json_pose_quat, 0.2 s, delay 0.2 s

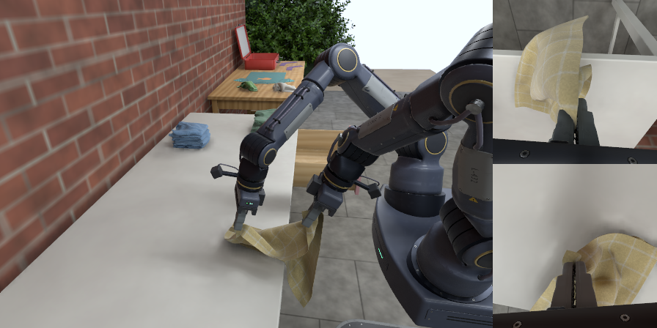R 546 63 923, 24 7 -97, 29 -96 0, 2. L 366 94 981, 41 -2 -91, 4 100 0, 2. Base. Camera 378 729 1457, 18 -87 -46, -98 -19 -3
{"right": {"position": [0.546, 0.063, 0.923], "rotation": [0.017, -0.981, -0.145, -0.127], "gripper": 0.002}, "left": {"position": [0.366, 0.094, 0.981], "rotation": [0.212, 0.020, 0.977, -0.005], "gripper": 0.002}, "base": [0.000, 0.000, 0.000]}

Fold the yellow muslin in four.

{"right": {"position": [0.575, 0.053, 0.966], "rotation": [0.020, -0.979, -0.127, -0.158], "gripper": 0.003}, "left": {"rotation": [0.212, 0.020, 0.977, -0.004], "gripper": 0.003}}
